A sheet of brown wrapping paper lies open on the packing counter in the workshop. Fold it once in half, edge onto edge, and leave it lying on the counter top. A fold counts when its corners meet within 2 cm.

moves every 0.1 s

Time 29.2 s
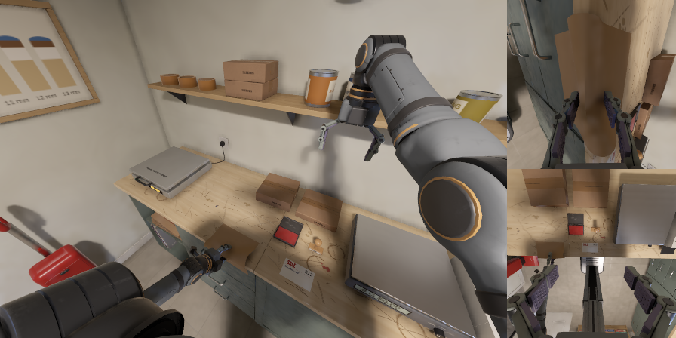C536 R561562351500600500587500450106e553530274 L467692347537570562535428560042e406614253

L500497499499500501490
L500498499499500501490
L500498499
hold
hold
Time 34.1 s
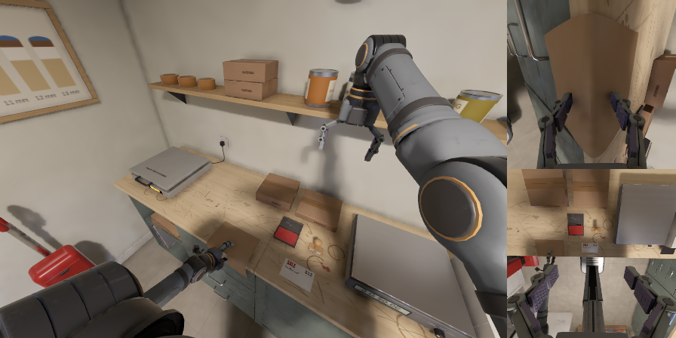C536 R561563351500600500587500450106e553529273 L468695350536570561535429561067e409617253

hold
hold
hold
hold
hold
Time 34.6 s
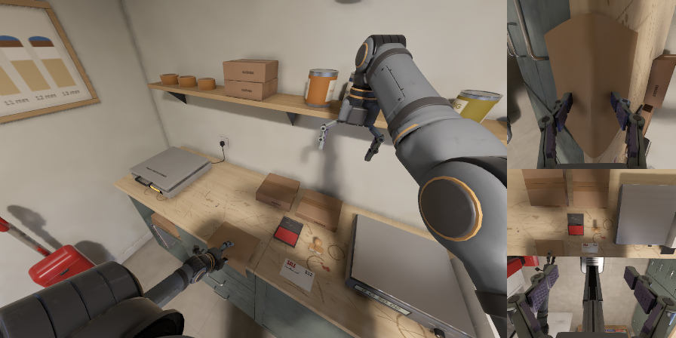C536 R561563351500600500587500450106e553529273 L468695350536570562535428560067e409617253

hold
L499500498499500501493
L499499497499500501490
L499498497
L499498496
L498500495
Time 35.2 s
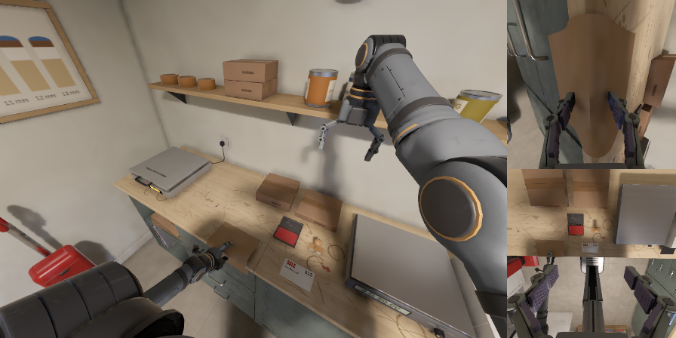C536 R561563351500600500587500450106e553529273 L468694350536570562535428560058e409617253

L497500495499500501494
L497499496
L497500495498500501496
L497500496
L497500496
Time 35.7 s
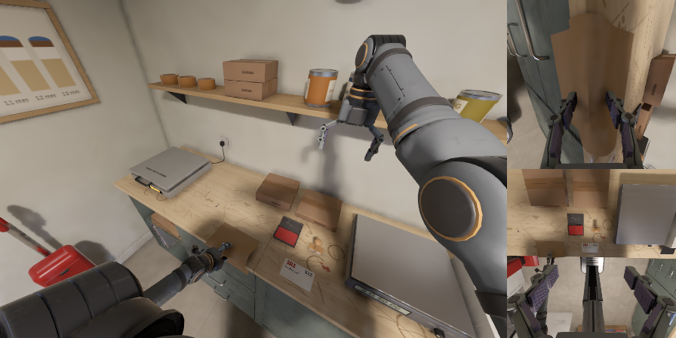C536 R561563351500600500587500450106e553529273 L467693349537570561535428560052e407616253

hold
L499500497499499501497
L499501497499499501496
L499501497
hold
hold
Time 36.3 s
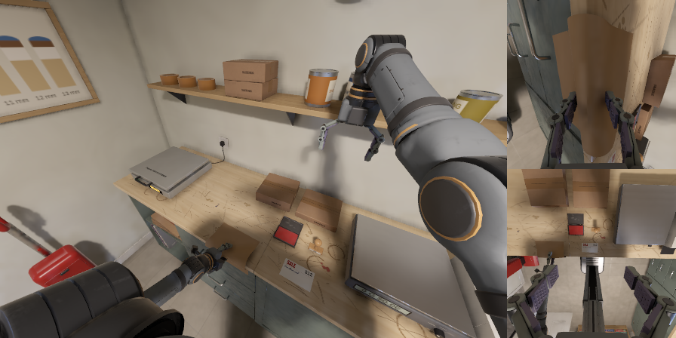C536 R561563351500600500587500450106e553529273 L467693348536570562535429561049e407615253

L499501497499500500495
L498500497
L498500497499500501492
L499499497499500501490
L499499498
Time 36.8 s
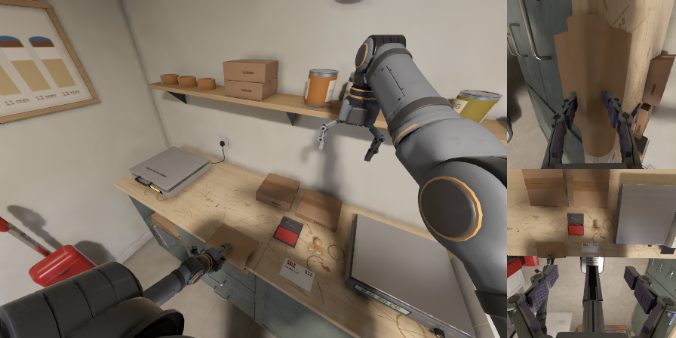C536 R561562351500600500587500450106e553529274 L467693348536570562535428560045e406615253

L500498498499500501490
L500498499
L500498499499500501490
L500497498
L500497499499500501490
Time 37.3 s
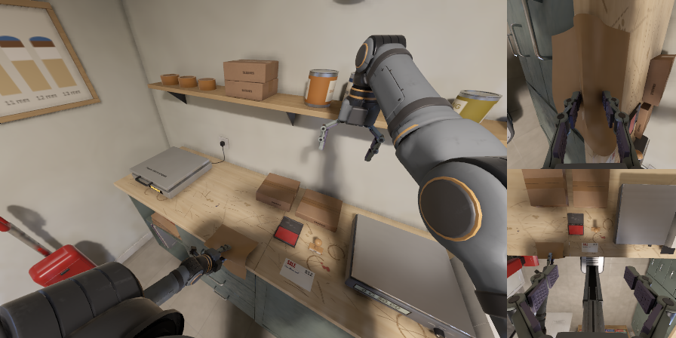C536 R561562351500600500587500450106e554530274 L466692347536570562535429561037e405614253

L500498499
L500499500
L500499500500500500500
L500500500500500500497
hold
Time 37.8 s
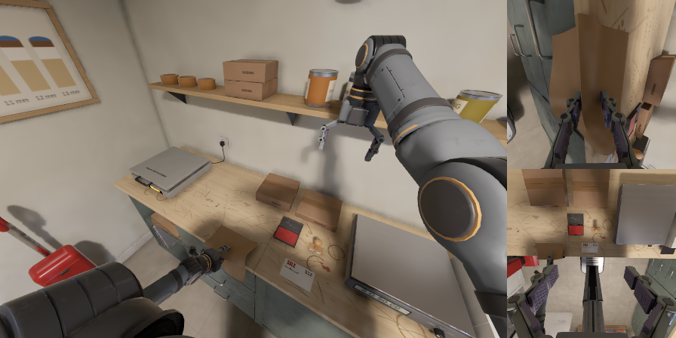C536 R561563351500600500587500450106e553530274 L466691346536571561535429561031e404613253

hold
L501500500
hold
L501500501
L501501501
L502502502500500500505
L502503503
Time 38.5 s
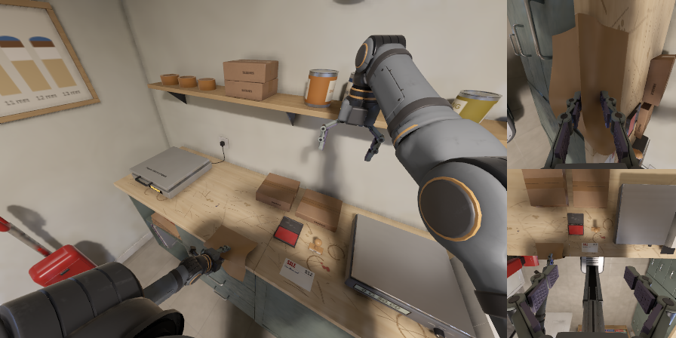C536 R561563351500600500587500450106e554530274 L466691347536571561535429561033e404613253

L503504504500500500509
hold
L502501501501500500503
L502502501
L501502500500500500503
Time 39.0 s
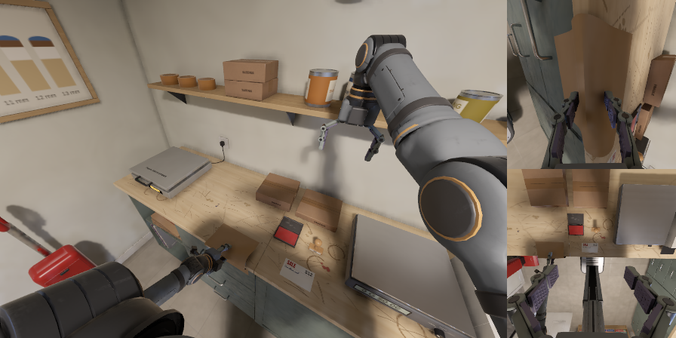C536 R561563351500600500587500450106e553529273 L467692348536570561535429561047e406615253

L501502500
L501502500500500500504
L501502500
L501502501500500500503
L501502501
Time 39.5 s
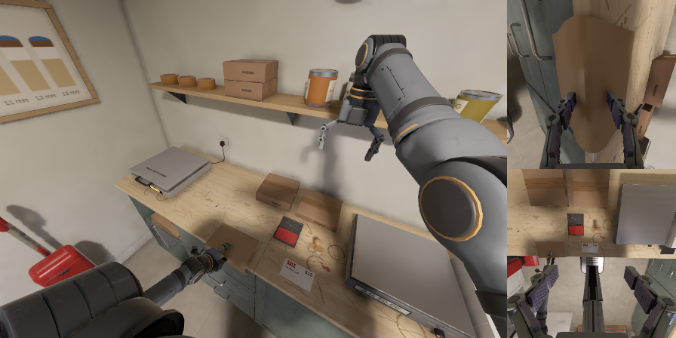C536 R561563351500600500587500450106e553529273 L467693348536570561535429561055e407615253

L502502502500500500503
hold
L502502501500500501504
L501502501
L502502502500500500503
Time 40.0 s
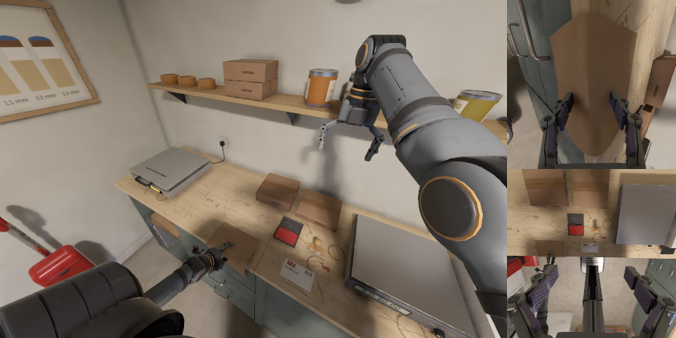C536 R561563351500600500587500450106e553529273 L468695349536570561535429561065e409617253

L501502501
L502502501500500500504
L501503501
hold
L501501500
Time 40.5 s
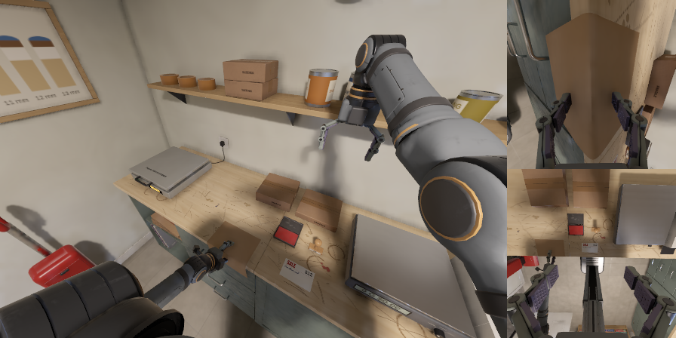C536 R561563351500600500587500450106e553529273 L468695350536570562535429561071e410618253

hold
hold
hold
hold
hold
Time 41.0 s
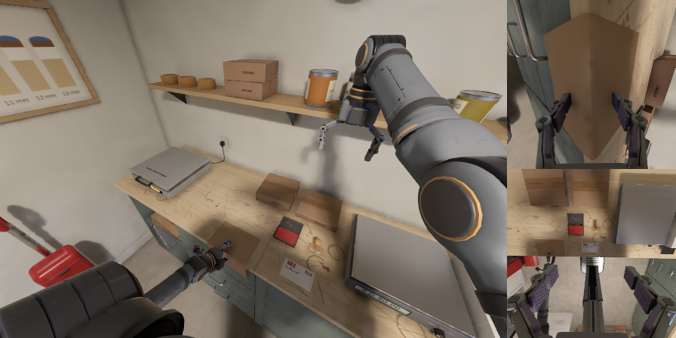C536 R561563351500600500587500450106e553529274 L468695350536570562535428560071e410618253

L500500498499500501492
L499499498499500501490
L499498497
L498497496
L497498495499500500490
L497499495499500501490
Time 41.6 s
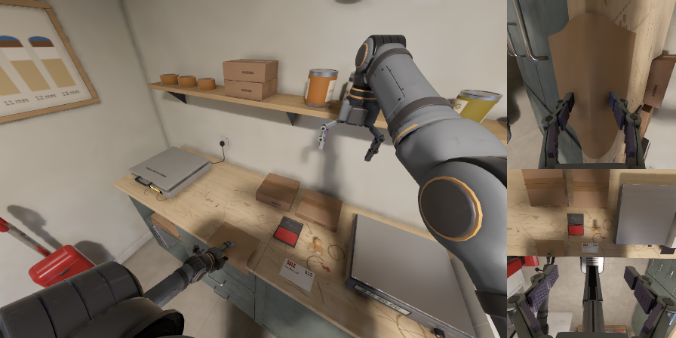C536 R561563351500600500587500450106e553529273 L468694350536569562535428560059e409617253

L497500494
L497501494498500501495
L497501495
L497500495498500501494
L497500495
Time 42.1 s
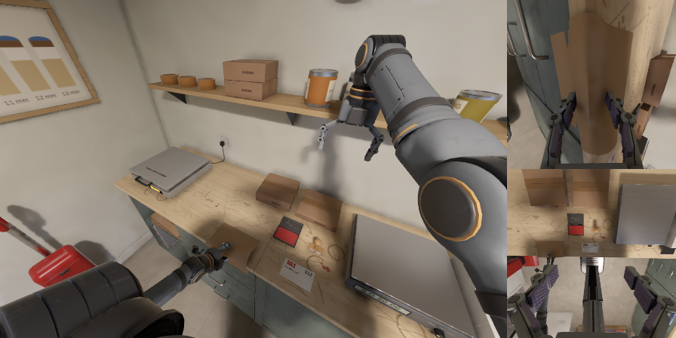C536 R561563351500600500587500450106e553529273 L468693349537569562535428560050e408616253

L497500495498500501492
L497499496
L498499497499500501490
L498499498
L499499498499500502490
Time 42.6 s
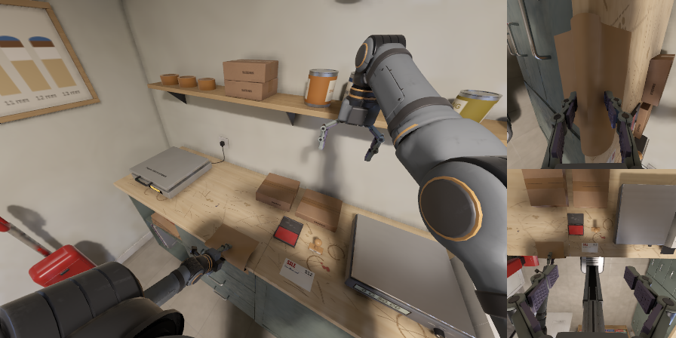C536 R561562351500600500587500450106e553529274 L467693348537569562535428560045e406615253

L499498498
L499498498498500501490
L499497498
L499498499499500501490
L500498499
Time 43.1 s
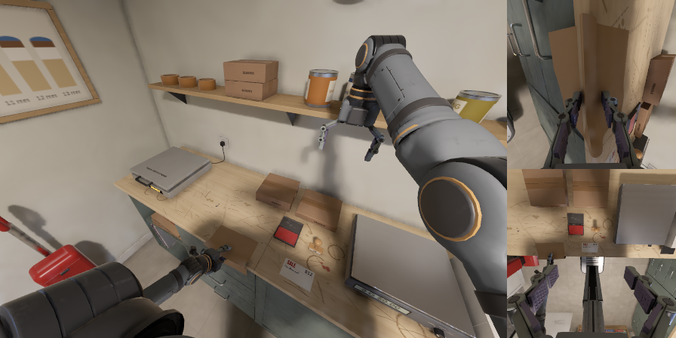C536 R561563351500600500587500450106e554530274 L466691347536570561535429561034e405613253

hold
L500499500
hold
L501500500500500500497
L501500500
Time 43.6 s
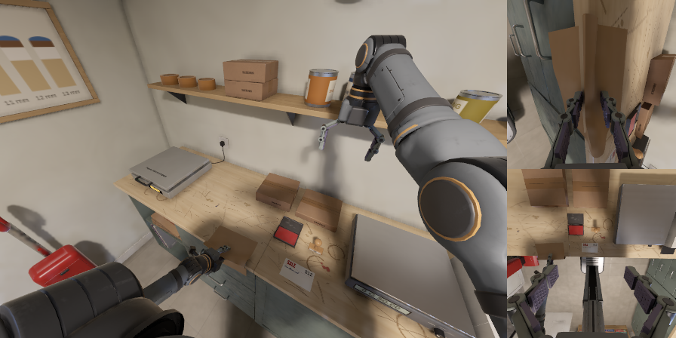C536 R561563351500600500587500450106e553530274 L466691346536571561536429561031e404613253

hold
hold
L501499500500500500490
L500499499500500500490
L500498499500500500490
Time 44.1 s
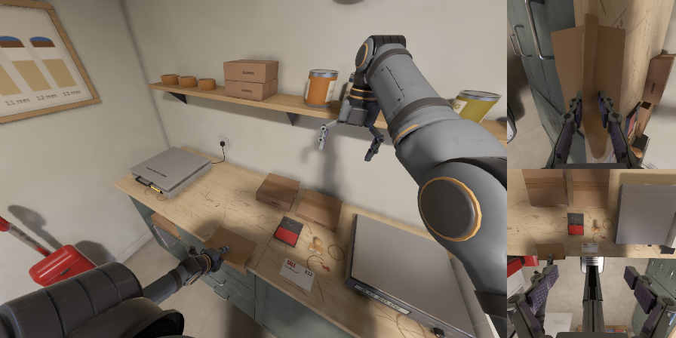C536 R561562351500600500587500450106e554530274 L466690346536571561536429561024e404612253

L500499499500500500490
L499497498500500500490
L498495496500500500490
L498494496500499500491
L498493494500500500493
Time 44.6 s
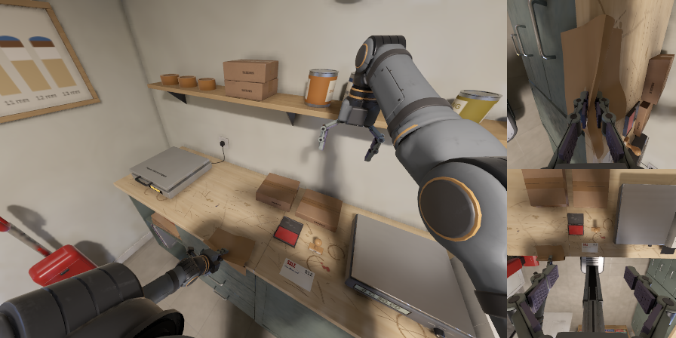C536 R561563351500600500587500450106e554530274 L465689344536571561535429561009e401610253

L497492494501500500495
L497492493
L496490492
L496488491499500501495
L497485494494500504500
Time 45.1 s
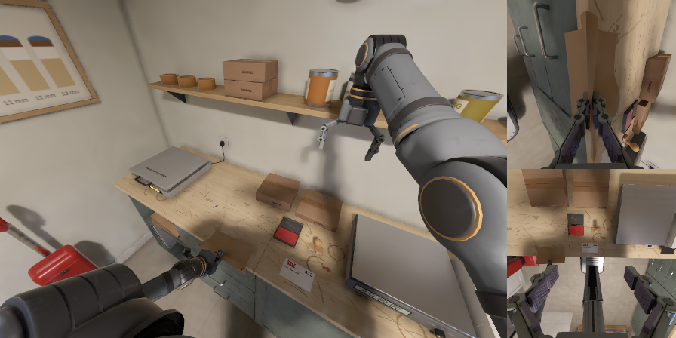C537 R561563351500600500587500450106e553529273 L463685341535571560536430562002e397605253

L500481497488500507500
L502479500484500509500
L503477501482500510500
L503477502482500510500
L503476501483500510500
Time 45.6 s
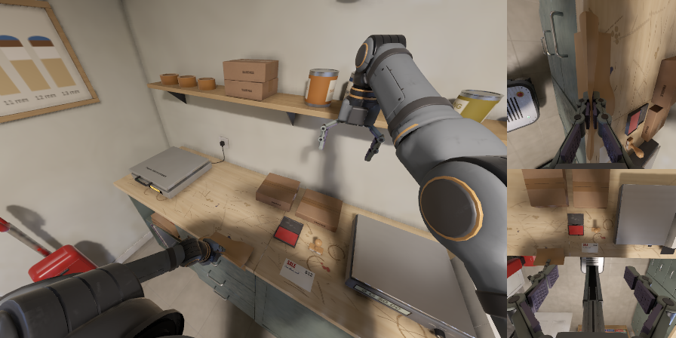C537 R561563351500600500587500450106e553529273 L464677342525586543543450575002e392598267

L503475502484500510500
L503473503484501510500
L504473505485500509500
L505473506486500508500
L506476508490500506500
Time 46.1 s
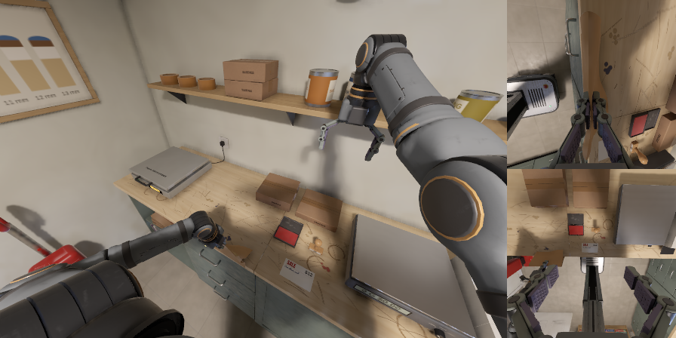C537 R561562351500600500587500450106e553529273 L465667344514596524548472583002e395599278

L507479509493501504500
L508483512
L510485514
L512488518501500500500
L513490520502499499500
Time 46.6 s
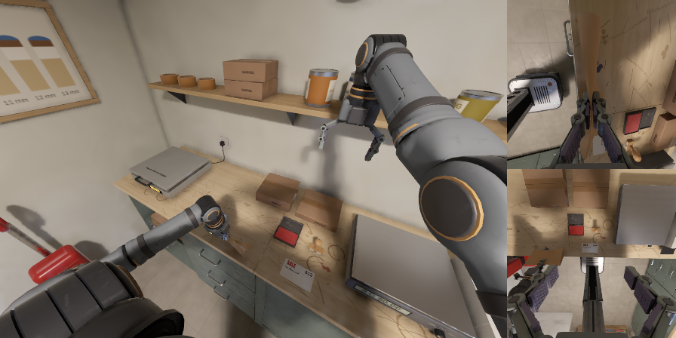C537 R561562351500600500587500450106e553529273 L469661351512597520549477584002e403607282

L510493516
hold
hold
hold
hold
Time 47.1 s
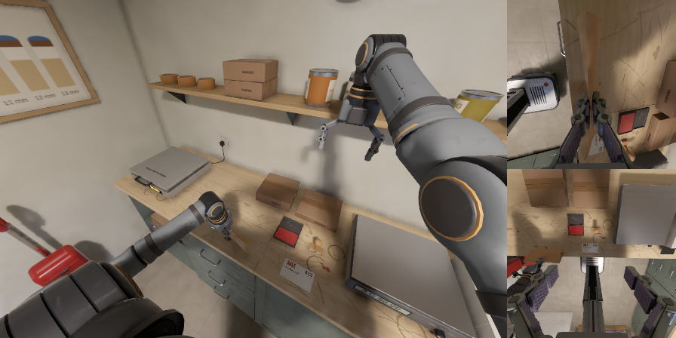C537 R561562351500600500587500450106e553529273 L471660354512597521549476584002e408611283

hold
hold
L506499508506500497500
L510500516511500494500
L513501521516500491500
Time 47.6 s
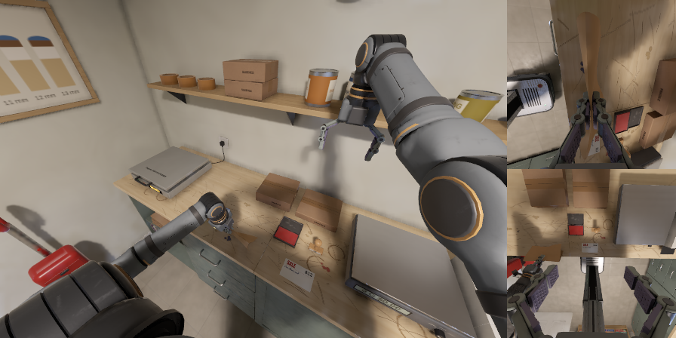C537 R561563351500600500587500450106e553529273 L473660357516595527548468582002e408611282

L513502521518500490500
L512505519519500489500
L510507516519500489500
L508511512519500489500
L506514508519500489500
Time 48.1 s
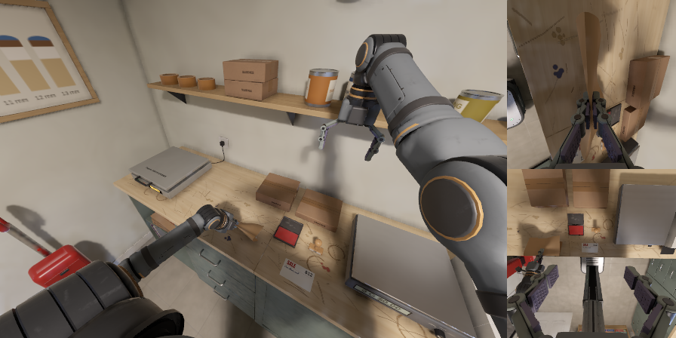C537 R561562351500600500587500450106e553529273 L477663365529582550541442571002e406612277

L503517503518500490500
L500520498516500491500
L497521494514500492500
L496523491512500493500
L495524489510500494500
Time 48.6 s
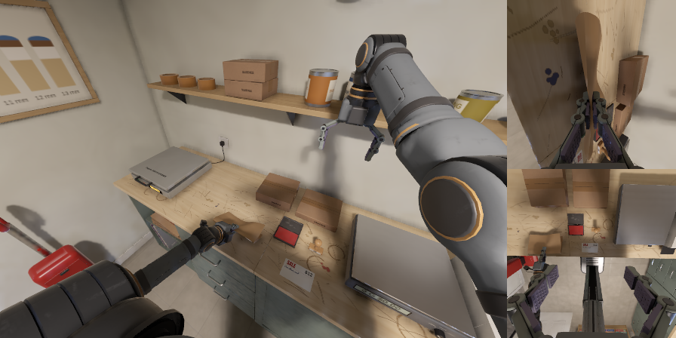C537 R561562351500600500587500450106e553529273 L477672365538566565533425557002e407615266

L494524487508500495500
L494521487506500497500
L495516489505500497514
L498507494
L500499498502500499528
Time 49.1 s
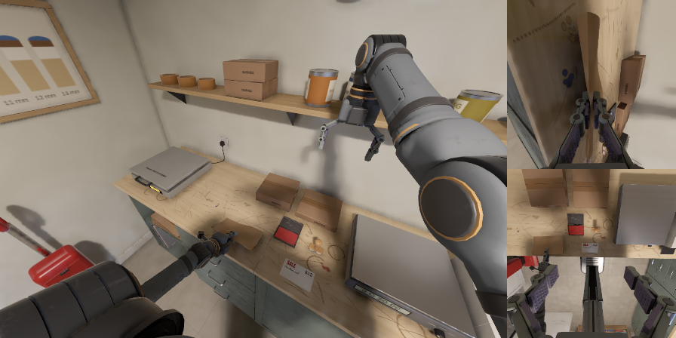C536 R561563351500600500587500450106e553529273 L475679361541559570529419551007e409617258

L501495499
L499495497500500501523
L494499489498500501500
L489502480497500502500
L485504473494500503500
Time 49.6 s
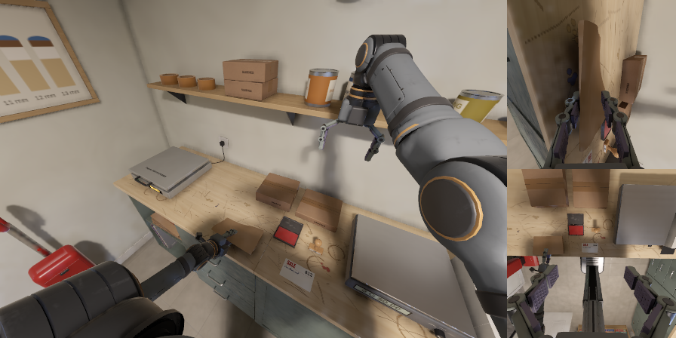C537 R561563351500600500587500450106e553529273 L473679358540561569530421553035e406615257

L484504471492500505500
L486502474489500506500
L488499478487500508497
L492493484484500509500
L495487489481500511494
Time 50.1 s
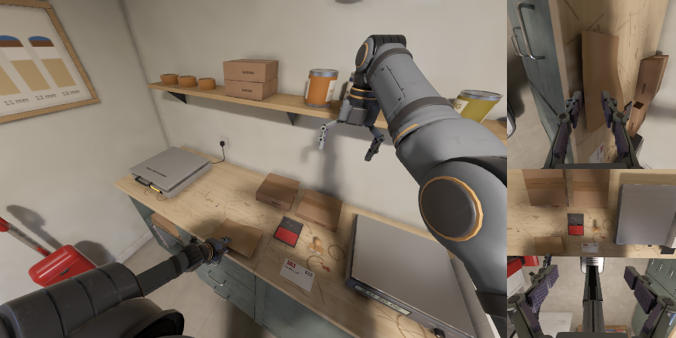C536 R561563351500600500587500450106e553529273 L468679349533575557537434565031e398607260

L497482493479500512500
L498480497478501513494
L497481502478501513500
L495482508478501513488
L492484515478500513500
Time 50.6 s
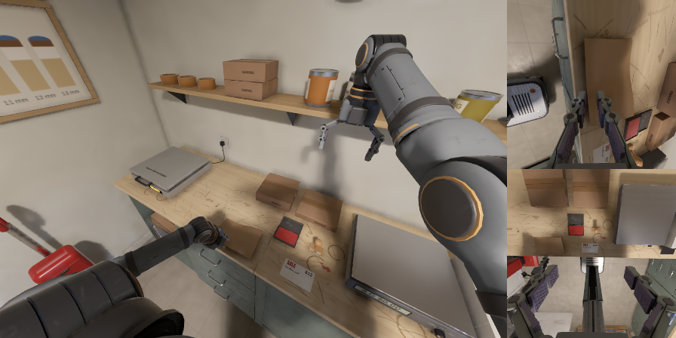C537 R561563351500600500587500450106e553529273 L466673350518593532547464581013e398605274

L489486521479500512482
L486487528479500512500
L485489531480501511500
L490491523485501508500
hold
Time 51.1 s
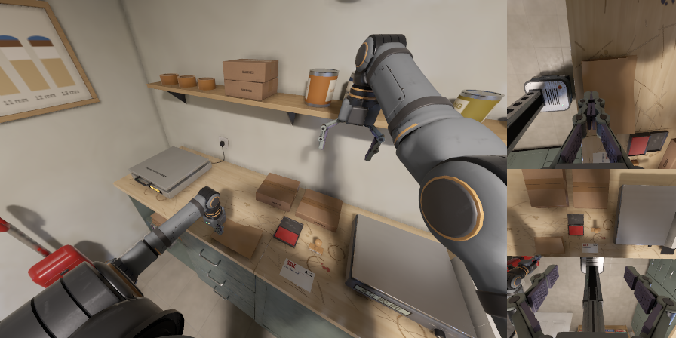C537 R561563351500600500587500450106e553529272 L460669361504600505550493586000e414613287

hold
hold
hold
hold
L492513506499500501500
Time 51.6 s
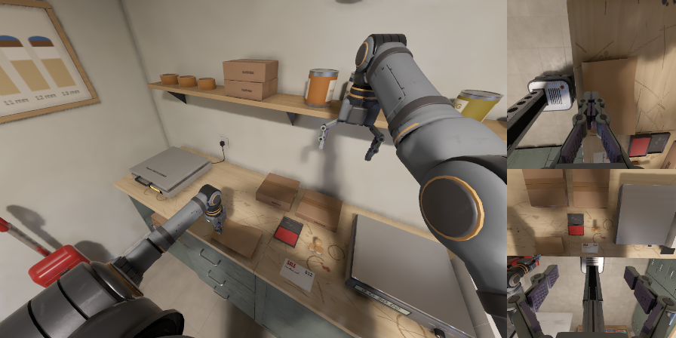C536 R561562351500600500587500450106e553529273 L460668361503600504551495586000e416614289

L484526513497500502500
L483534514
L487532510497500502500
L493527504
L497523500
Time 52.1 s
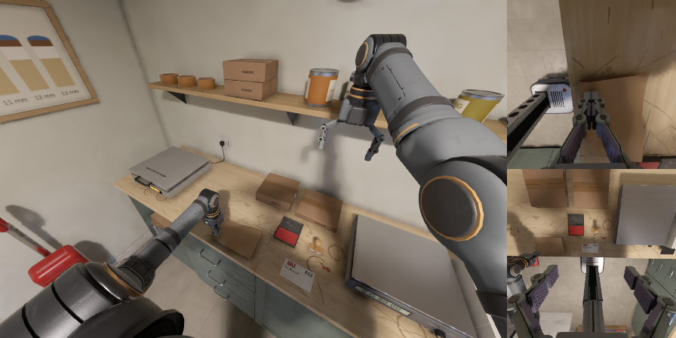C537 R561563351500600500587500450106e553529272 L455681365501600499551500586000e422617290

L500519499
L500517498
L500514499
L500511499
L500506499
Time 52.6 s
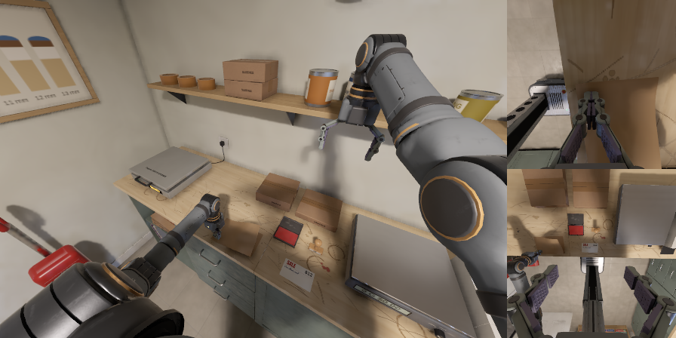C536 R561562351500600500587500450106e553529273 L455687366501600500551500586000e425619291

L500502498
L501490498
L504475496
L509467494501500500500
L516466489
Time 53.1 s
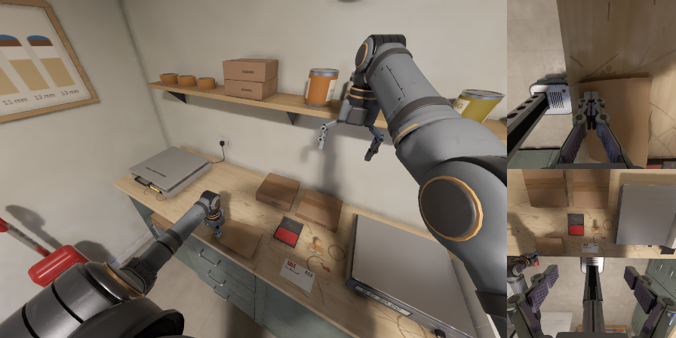C537 R561563351500600499587500450106e553529272 L456680365500600501551499586000e423617289

L532474480501500499500
L547480472501500499500
L557488468
L558494469
L556500470
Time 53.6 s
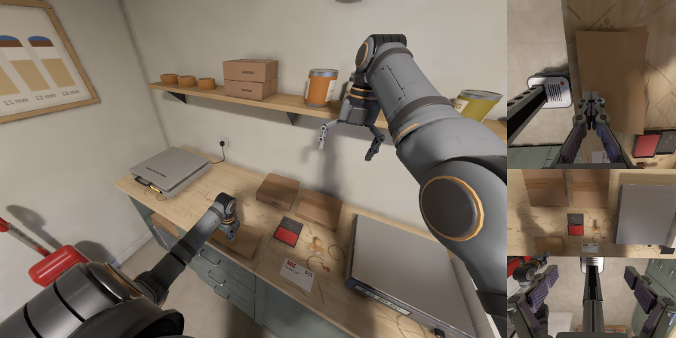C537 R561562351500600500587500450106e553529273 L475675355501600502551498586000e431624284

L552504472
L542509477499500500500
L530513482499500501500
L518518489
L510522493499500500500
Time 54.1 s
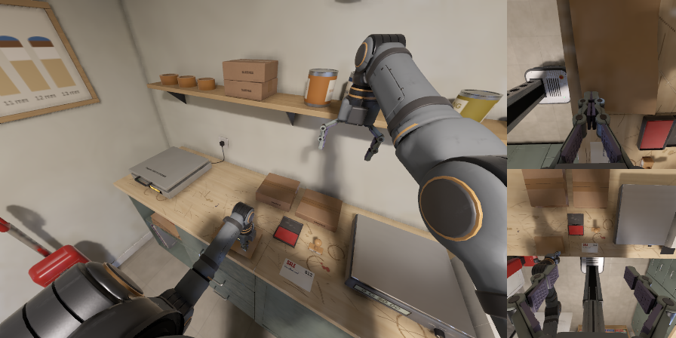C536 R560562351500600500587500450106e553529273 L489680347500600501551499586000e448629277

L504522497499500500500
L501520498
L500517499
L500513498
L500508498
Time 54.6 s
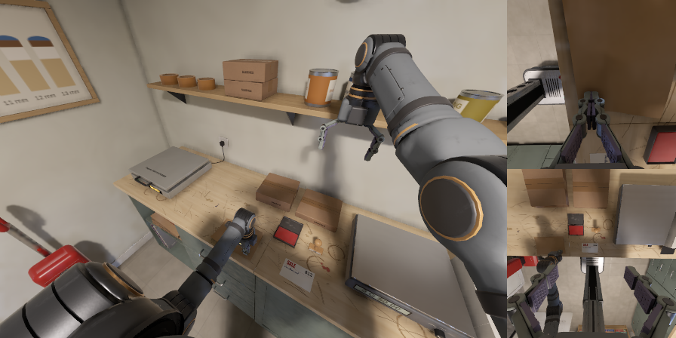C537 R560562351500600500587500450106e553529273 L490687347500600500551500586000e450630276

L500502498
L501490499
L502476501
L506465508501500499500
L511463517
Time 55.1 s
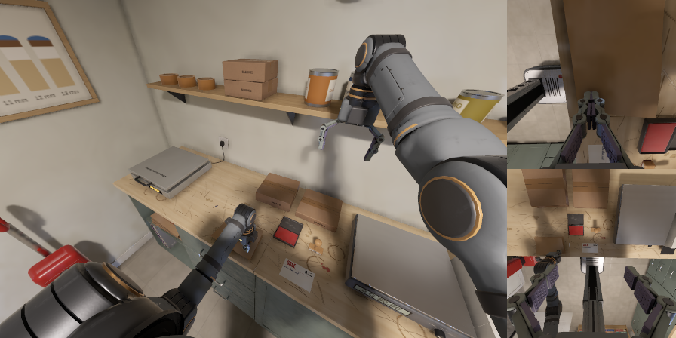C537 R560563351500600500587500450106e553529273 L491680348501600501551499586000e450630276

L520473531
L528485543501500500500
L528499543
L523510535500500501500
L514519521499500501500
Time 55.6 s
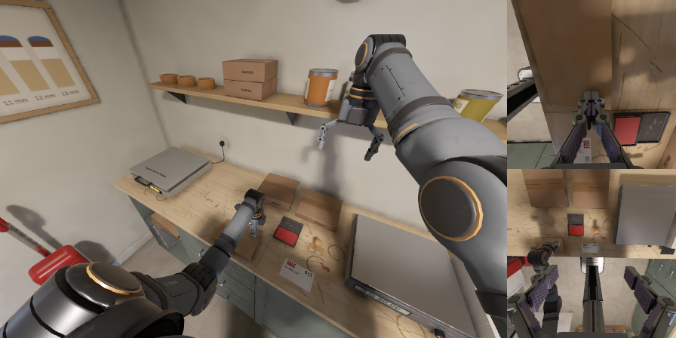C537 R560563351500600500587500450106e553529273 L500677363501600501551499586000e461624290

L507523509
L502523502
L500521499
L500517499
L500513499
